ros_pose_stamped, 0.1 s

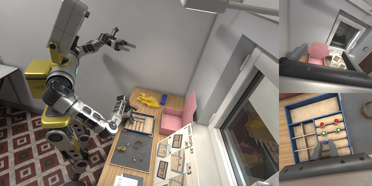R 467 -66 45, 41 -16 -90, -38 -93 0, 22. L 448 149 530, 85 -52 -7, -51 -85 14, 110. Base. Camera 253 -822 903, 24 77 -60, 97 -21 12
right_pose: {position: {x: 0.4674, y: -0.0664, z: 0.0453}, orientation: {x: 0.956, y: -0.187, z: 0.223, w: 0.042}}
right_gripper: {position: 0.0218}
left_pose: {position: {x: 0.4482, y: 0.1486, z: 0.5304}, orientation: {x: 0.716, y: -0.151, z: 0.642, w: 0.230}}
left_gripper: {position: 0.1100}
base: {forward: 0.0000, left: 0.0000, turn_left: 0.000}

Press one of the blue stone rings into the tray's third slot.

right_pose: {position: {x: 0.4662, y: -0.0691, z: 0.0643}, orientation: {x: 0.957, y: -0.187, z: 0.219, w: 0.041}}
right_gripper: {position: 0.0221}
left_pose: {position: {x: 0.4484, y: 0.1484, z: 0.5301}, orientation: {x: 0.716, y: -0.151, z: 0.642, w: 0.230}}
base: {forward: -0.0002, left: -0.0001, turn_left: 0.000}
